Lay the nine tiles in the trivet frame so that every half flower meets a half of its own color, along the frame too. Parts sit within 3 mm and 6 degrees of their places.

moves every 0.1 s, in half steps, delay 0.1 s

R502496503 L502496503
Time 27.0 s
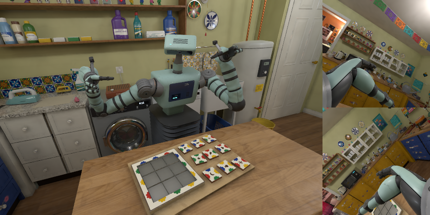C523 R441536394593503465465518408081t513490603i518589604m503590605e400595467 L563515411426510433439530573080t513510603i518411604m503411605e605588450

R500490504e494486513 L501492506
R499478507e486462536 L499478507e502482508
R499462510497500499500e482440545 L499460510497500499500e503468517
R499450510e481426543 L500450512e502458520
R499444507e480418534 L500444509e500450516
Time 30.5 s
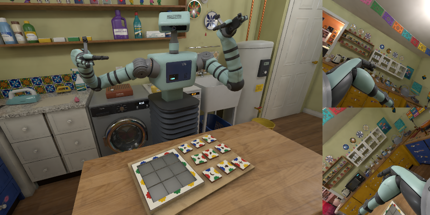C523 R442515387594502466466513407060t513489603i513588604m505537563e393556482 L563488411426510434439530573080t513510603i518411604m503411605e605561461

R541572442486492508500e528558452
R564580438483490510500
R591584437480488514500
R621598438481484523500e555560423
R650642444489478545500e580574415
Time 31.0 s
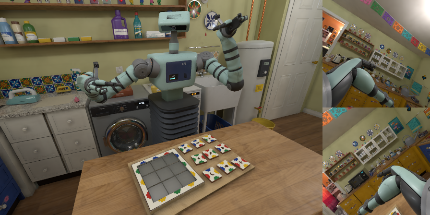C523 R459538370597507476476494403060t513489603i513588604m505537563e401571467 L563488411426510433439530573080t513510603i518411604m503411605e605561462

R675704455503472574500e613586412
R697730478512466594500e643582412
R710710505510458607500e664564411
R710662530498452614500e674536414
R696600545483452616500e678508424
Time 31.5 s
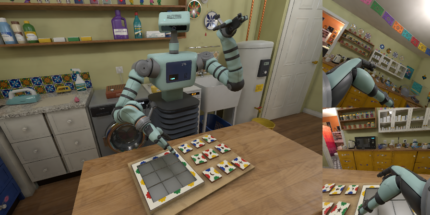C523 R510594364567574506516494402060t513489603i513588604m505537563e435592444 L563488411426510433439530573080t513510603i518411604m503411605e605561461

R673540549468456613500e677486438
R647488547457460605500e669470454
R615446545450470593500e652462471
R552450530462498567500e609476498
R483484514484530537500
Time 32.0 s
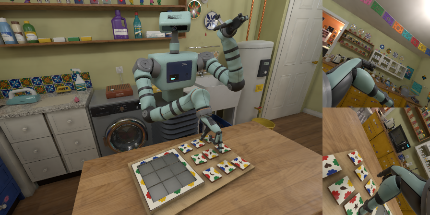C523 R547598375477596483553497415060t513489603i513588604m505537563e480589429 L564488411426510434439530573080t513510603i518411604m503411605e605561461

R451506507495540519500
R452510504498536513500
R468506504500524509500
R483504503500512504500
hold
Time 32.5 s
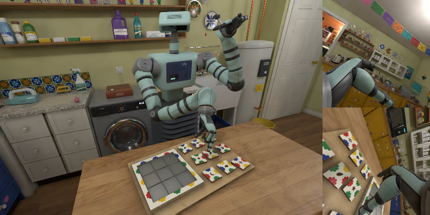C523 R537599376458590488528500404060t513489603i513588604m505537563e490591435 L563488411426510434439530573080t513510603i518411604m503411605e605561461

hold
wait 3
R499496503
R498494504
hold
hold
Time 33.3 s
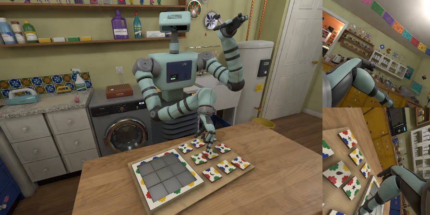C523 R537599376458590488527500404060t513489603i513588604m505537563e490591435 L563488411426510434439530573080t513510603i518411604m503411605e605561461

hold
R499514505t500505501i500495501
R497530506
R497540506t500505501i500495501
R498544504t500504501i500501500
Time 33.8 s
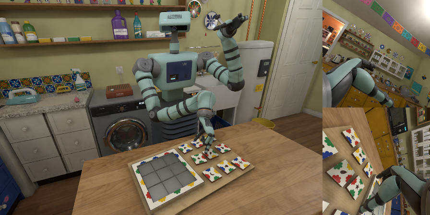C523 R536604377458590488527500404052t513494604i513581606m505537563e488592436 L564488411426510434439530573080t513510603i518411604m503411605e605561461

R499538503t500513502i500493501m500500498
R499528503t500502500i500503499m500500499e485500495
R497512502t500509501i500494501m500500499
R498500501t500495499i500506498m500500501
Rt500503500i500499500
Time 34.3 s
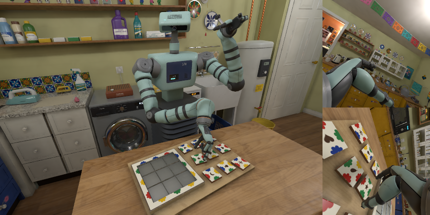C523 R536612377458590488527500404042t513502606i513577607m505537561e484594436 L563488411426510434439530573080t513510603i518411604m503411605e605561461

Rt500510500i500491500m500500498
Rt500496499i500503499m500500501
Rm500500501
hold
R501496502
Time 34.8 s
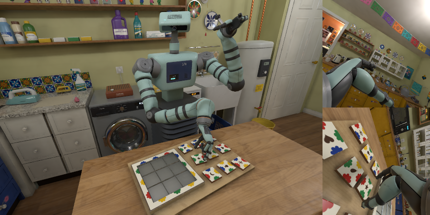C523 R536612377458590488527500404046t513499605i513580606m505536562e484594436 L563488411426510434439530573080t513510603i518411604m503411605e605561461

hold
hold
hold
R499500503
R498502504502500499500
R497506502
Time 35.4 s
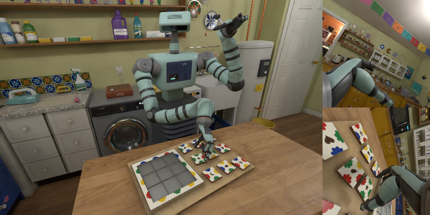C523 R536612377458590488527500404050t513497604i513582605m505537563e485594436 L563488411426510434439530573080t513510603i518411604m503411605e605561461

R498508501
R499508503
R499508503
R498508501
R498506501
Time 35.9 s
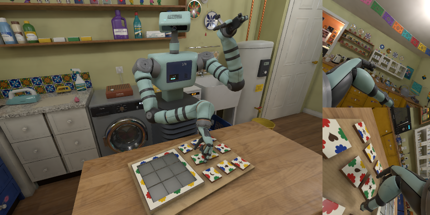C523 R536615377458590489527501404050t513497604i513582605m505537563e484594436 L563488411426510434439530573080t513510603i518411604m503411605e605561461

R499506503
R499506503
R499504503
R498504501
R498504501
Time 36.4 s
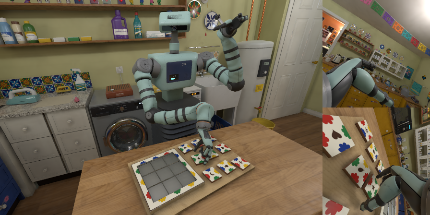C523 R536618377458590489527501404050t513497604i513582605m505537563e483595437 L563488411426510434439530573080t513510603i518411604m503411605e605561461

R499504503
R501504502
R501504502
R498502501
R498504501
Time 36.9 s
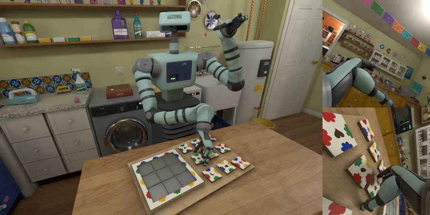C523 R536619377458590489527500404050t513497604i512582605m505537563e483595437 L563488411426510434439530573080t513510603i518411604m503411605e605561461

R498498501
hold
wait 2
Ri501500500
hold
Rt500503500i501497500
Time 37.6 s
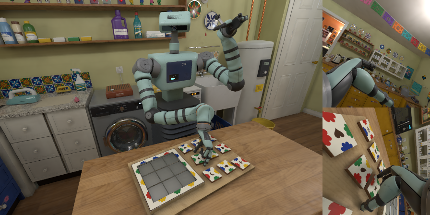C523 R536619377458590489527500404050t513497604i513582605m505537563e483595437 L563488411426510434439530573080t513510603i518411604m503411605e605561461

R498496501t500506500i500494500
R498494501
R498494501t500505500i500494500
Rt500505500i500494500
Rt500505500i500494500
Rt500504500i500494500
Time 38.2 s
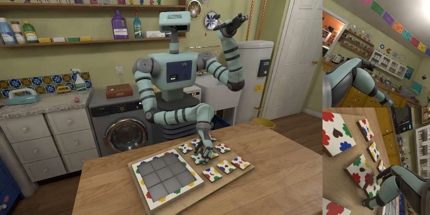C523 R536619377458590489527501404038t513504604i513573605m505537563e483595437 L563488411426510434439530573080t513510603i518411604m503411605e605561461

Rt500504500i500494500
Rt500504500i500494500
Rt500501500i500498500
Rt501506500i501493500m500500498
Rt501511499i501488499m500500497
Rt501514499i501486498
Rt500515499i501485498m500500497
Rt500515499m500500497
R498494501
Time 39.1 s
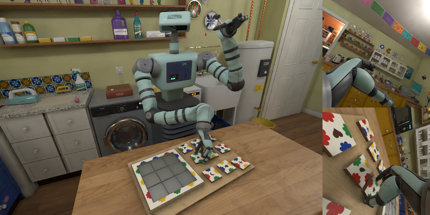C523 R536619377458590489527501404032t513508604i513567605m505537559e483595437 L563488411426510434439530573080t513510603i518411604m503411605e605561461

R498482501m500500497
R498468501499498498500
R491460496499486498500
R481458488500472500500m500500498
R471466477500458500500
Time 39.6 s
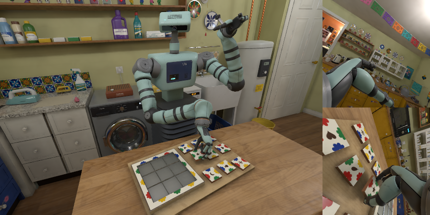C523 R535612376460590485534500406031t513508605i513567605m505537556e482594436 L564488411426510434439530573080t513510603i518411604m503411605e605561461

R463476471500446500500
R458482466500440500500m500501498e394462459
R457488465500438500500
R458492466500438500500
R461494467502440499500
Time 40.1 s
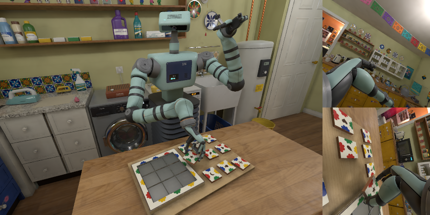C523 R525608366472590467577500436032t512508605i513567605m505538553e458587427 L563488411426510434439530573080t513510603i518411604m503411605e605561461

R460494465502440499500
R459496464501438497500
R459498464501438497500
R458498462499440498500e477468488
R458500462500440500500e499478487
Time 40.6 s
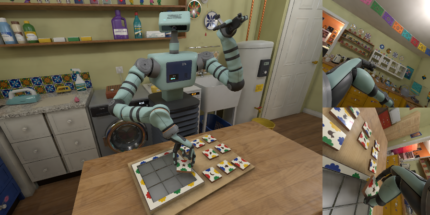C523 R515607356495590457599501489032t512508605i513567605m505538553e440574423 L563488411426510434439530573080t513510603i518411604m503411605e605561461

R459504464502440499500e519484480
R465504467499446498500
R472508475499454498500
R480508481500466500500
R487510489498476501500
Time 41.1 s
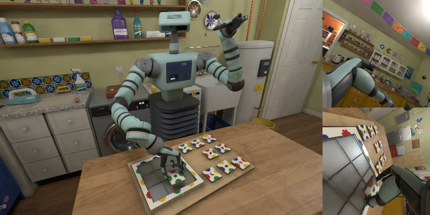C523 R506610347517590460593499538032t512508605i513567605m505538553e444570418 L563488411426510434439530573080t513510603i518411604m503411605e605561461

R494506497498488501500
hold
hold
hold
hold
R497504502
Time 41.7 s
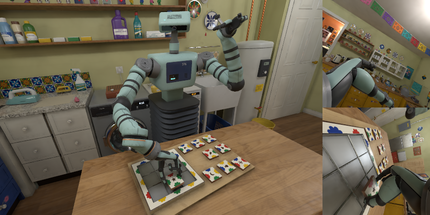C523 R504612346520590461589499545032t512508605i513567605m505538553e448569416 L563488411426510434439530573080t513510603i518411604m503411605e605561461

R492510502498502501500
R493512504
R498512504
R499508503
hold
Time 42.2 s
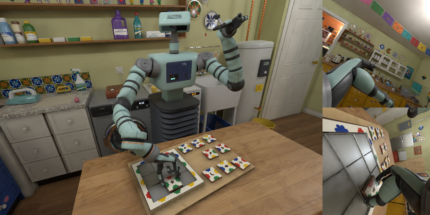C523 R503615345519590461590500544032t512508605i513567605m505538553e448570417 L563488411426510434439530573080t513510603i518411604m503411605e605561461

R502498503
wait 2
Rt501511499i501489499
R501496502t500504500i500496500
Rt500499500i500501500
Rt500499500i500501500
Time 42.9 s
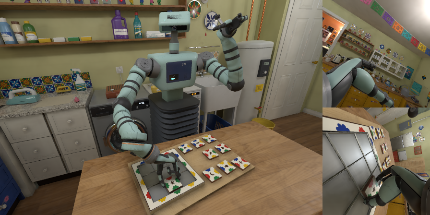C523 R503616345519590461590500544033t512508605i512568605m505538553e448570417 L563488411426510434439530573080t513510603i518411604m503411605e605561461

Rt500498500i500502500
Rt500498500i500502500
Rt500495500i500506500m500500501
Rt500496500i500506500m500499505
Rt501499500i501504500m500498506
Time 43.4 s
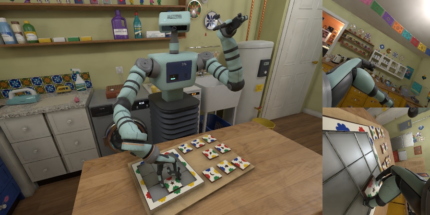C523 R503616345519590461590500544038t512504605i512572605m505538553e448570417 L563488411426510434439530573080t513510603i518411604m503411605e605561461

R500494504m500499506
R500482504t500501500m500500505
R505468504
R524464509m500500503
R547466514
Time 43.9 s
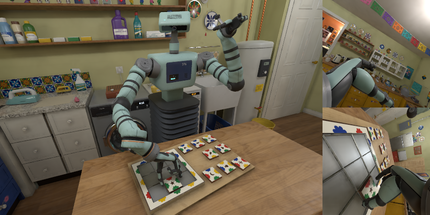C523 R503613346519590461590500544040t513503605i513575605m505536561e447569417 L563488411426510434439530573080t513510603i518411604m503411605e605561461

R575474519497500499500m500500501
R595484526
R602494529499498498500
R601502528496498498500
R590508525
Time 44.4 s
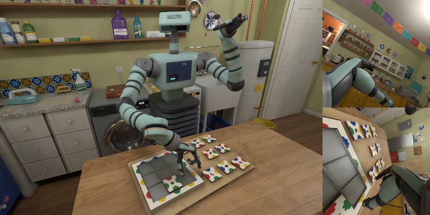C523 R524608351520589460590500544040t512503605i513575605m505536562e454570415 L563488411426510434439530573080t513510603i518411604m503411605e605561461

R573510523
R551516517499498498500
R532516512
R513508506
R502500503
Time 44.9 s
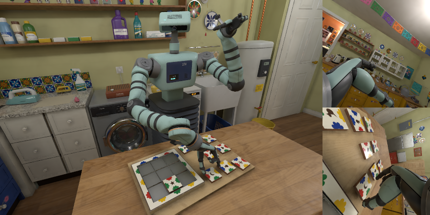C523 R542612355521589459589500545040t512503605i513575605m505536562e465573415 L563488411426510434439530573080t513510603i518411604m503411605e605561461

hold
hold
R499510503
R499524503
R501524502
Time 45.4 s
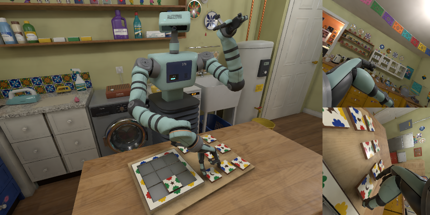C523 R542615355521589459589500545040t512503605i513575605m505536562e466573415 L563488411426510434439530573080t513510603i518411604m503411605e605561461

R499518503t500502500i500497500
R499508503t500504500i500494500
R499502503
Rt500504500i500495500
Rt500503500i500495500
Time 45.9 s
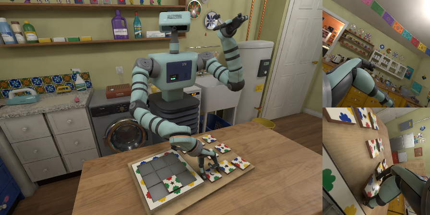C523 R542619355521588459589500545035t512506605i513570605m505536562e467575416 L563488411426510434439530573080t513510603i518411604m503411605e605561461

Rt500503500i500499500
Rt500502500i500497500
Rt501507500i501492500m500500498
Rt501512499i501486498m500500497
R501494502t501513499i501486498
R499480503t501515499i501485498m500500497
R498466504m500500497
R480456509
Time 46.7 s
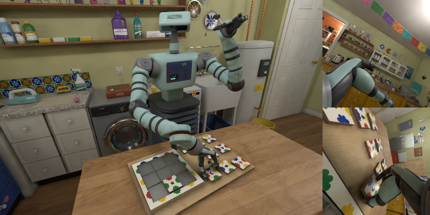C523 R542616355521588459589500545031t513508605i513567605m505536559e467575416 L563488411426510434439530573080t513510603i518411604m503411605e605561461

R458450515m500500497
R430458522
R406470528500500500500
R394482533m500500498e400494527
R391490535
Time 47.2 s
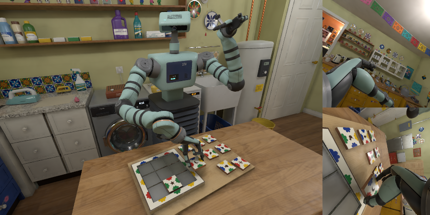C523 R525607360521588457589500545031t513508605i513567605m505536555e450573418 L563488411426510434439530573080t513510603i518411604m503411605e605561461

R393498534
R396504532m500501499
R407510527
R423514523
R444516518
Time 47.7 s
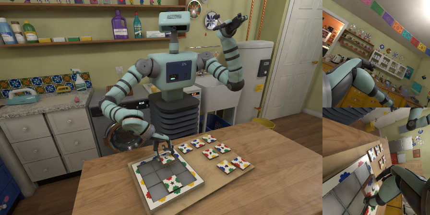C523 R497608368521588458589500545032t513508605i513567605m505537553e426571430 L563488411426510434439530573080t513510603i518411604m503411605e605561461

R466516513
R483510507
hold
hold
R502496503
hold
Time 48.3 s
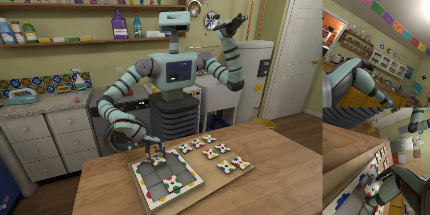C523 R490612370521588458589500545032t513508605i513567605m505537553e420572435 L563488411426510434439530573080t513510603i518411604m503411605e605561461

hold
R502504503
R504512502
R504514502
R501512502
R499508503
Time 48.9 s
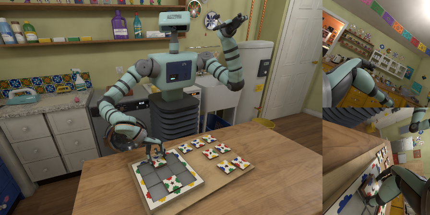C523 R491614370521588458589500545032t513508605i513567605m505537553e421573435 L563488411426510434439530573080t513510603i518411604m503411605e605561461

R500502504
hold
Rt500514498m500501499
hold
hold
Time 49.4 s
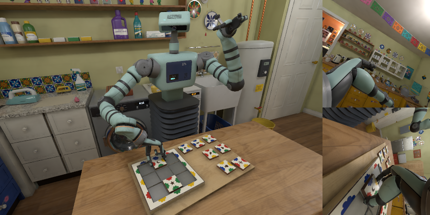C523 R491616370521588458589500545032t512508605i512567605m505538553e421574435 L563488411426510434439530573080t513510603i518411604m503411605e605561461

Rt500507500i501493500
Rt500500501i500500501m500499501
R501496502t500499500i500501500
Rt500499500i500502500
Rt500498500
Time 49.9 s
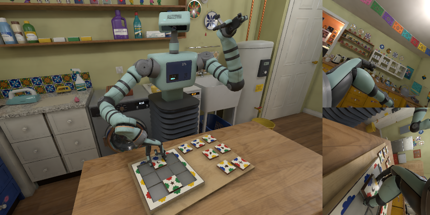C523 R491615370521588458589500545035t512506605i512569606m505537553e421574435 L563488411426510434439530573080t513510603i518411604m503411605e605561461

Rt500497500i500503500
Rt501496500i501506500m500500503
R502494503t501498500i501507500m500500505
R502482503t501500500i501503500m500500505
R503470505500498500500m500500505
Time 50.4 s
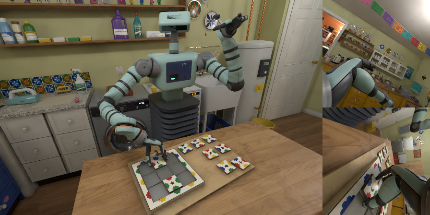C523 R491615370521588458589500545041t513503605i513576606m505537557e421574435 L563488411426510434439530573080t513510603i518411604m503411605e605561461

R513464511500486500500i500499500m500499504
R527466519500472500500
R542472529501458502500m500500502
R553480537501448502500
R557486539503446501500
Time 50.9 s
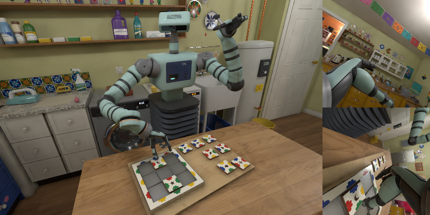C523 R498608375530589465575501566040t513504605i513575605m505536562e424570431 L563488411426510434439530573080t513510603i518411604m503411605e605561461

R557490539504444502500
R557492539502444503500
R559496538501444502500
R559498538501444502500
R559498538501444502500
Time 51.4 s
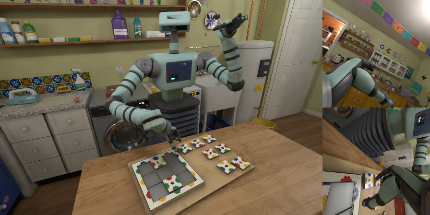C523 R514607385542590486531500595040t513504605i513575605m505537562e438569420 L563488411426510434439530573080t513510603i518411604m503411605e605561461

R559500538500444504500
R559502538500444504500
R560504540499444503500
R557506539499446503500
R549510534499454503500
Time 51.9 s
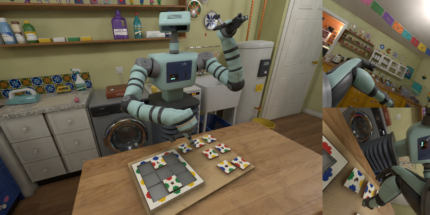C523 R530608396541591509478500598040t513504605i513575605m505537562e460566412 L563488411426510434439530573080t513510603i518411604m503411605e605561461

R542510529498460501500
R532514523498470501500
R521514516498482501500
R509508508500492500500
hold
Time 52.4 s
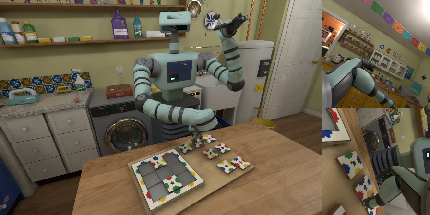C523 R539612402535591520451500587040t513504605i513575605m505537562e476565412 L563488411426510434439530573080t513510603i518411604m503411605e605561461

hold
R498510501
R498524501
R501524502
R502518503t500501500i500498500
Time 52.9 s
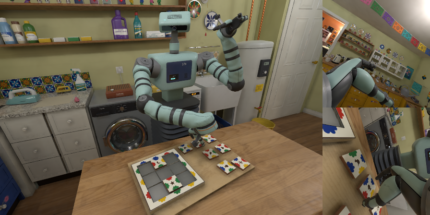C523 R539616402535591521451499587040t513504605i513575605m505537562e478567413 L563488411426510434439530573080t513510603i518411604m503411605e605561461

R499510503t500504500i500496500
R498502501497500499500i500496500
R499498503i500496500
Rt500503500i500496500
Rt500503500i500496500
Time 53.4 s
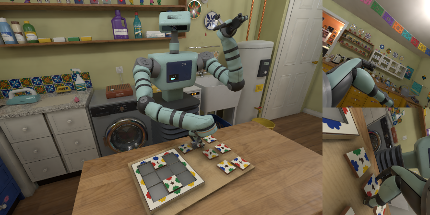C523 R539619402536591520451500587034t513507605i513571605m505537562e478569414 L563488411426510434439530573080t513510603i518411604m503411605e605561461

Rt500503500i499500500
Ri500496500
Rt500508499i500490499m500500498
R499494503t500512499i501485498m500500497
R499480503t500513499
R498468501500502500500t501515498i502485498m500500497
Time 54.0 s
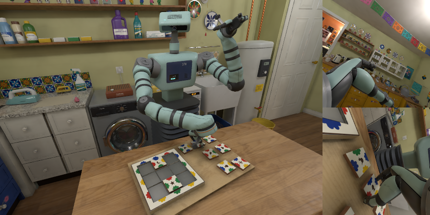C523 R539618402536591520451500587032t513508604i512568605m505537560e478569414 L563488411426510434439530573080t513510603i518411604m503411605e605561461

R492462498500516500500
R486464496500532500500m500500497
R479470491500546500500
R475478489500556500500
R475482489499560498500m500500498
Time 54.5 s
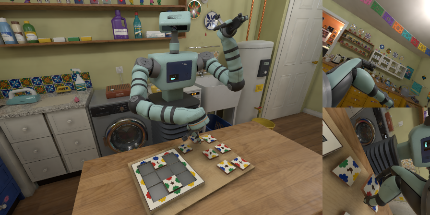C523 R536610400539592509476501597031t513509604i513568605m505537556e468567412 L563488411426510434439530573080t513510603i518411604m503411605e605561461

R477486488499560498500
R477490488500560500500
R477490488500560500500m500500498e441522526
R477490488497560499500
R479492487497560499500
